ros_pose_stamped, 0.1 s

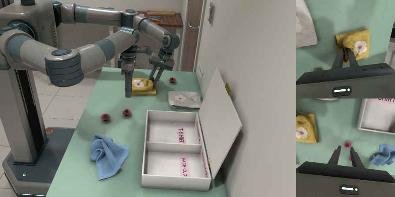R 550 -231 123, 0 0 -100, -1 -100 0, 39. L 649 14 37, -33 0 -94, -94 -8 33, 20. Base. Camera 659 -1222 723, -2 84 -54, 100 4 4
right_pose: {position: {x: 0.5503, y: -0.2315, z: 0.1228}, orientation: {x: -1.000, y: 0.003, z: 0.001, w: 0.002}}
right_gripper: {position: 0.0390}
left_pose: {position: {x: 0.6488, y: 0.0145, z: 0.0374}, orientation: {x: 0.723, y: -0.670, z: -0.123, w: 0.114}}
left_gripper: {position: 0.0201}
base: {forward: 0.0000, left: 0.0000, turn_left: 0.000}

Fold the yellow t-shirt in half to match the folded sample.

right_pose: {position: {x: 0.5501, y: -0.2314, z: 0.1229}, orientation: {x: -1.000, y: 0.003, z: 0.001, w: 0.001}}
left_pose: {position: {x: 0.6485, y: 0.0146, z: 0.0389}, orientation: {x: 0.727, y: -0.680, z: -0.069, w: 0.061}}
left_gripper: {position: 0.0281}
